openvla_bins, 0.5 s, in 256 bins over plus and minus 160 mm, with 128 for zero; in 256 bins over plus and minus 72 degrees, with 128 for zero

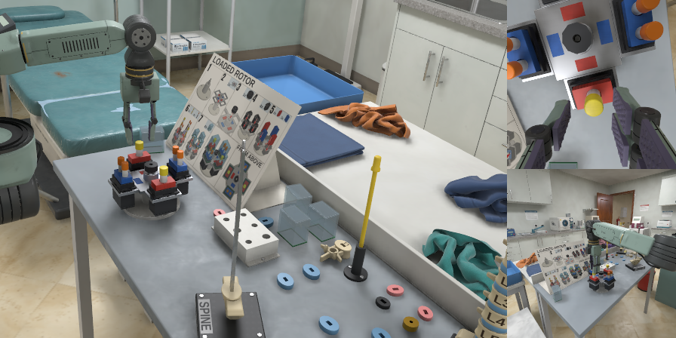R -272 -85 1416, -8 87 48, -95 8 -30, 40. Base. Camera 788, 8 -87 -48

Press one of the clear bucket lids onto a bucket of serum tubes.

199 134 96 129 122 125 123 128 128 128
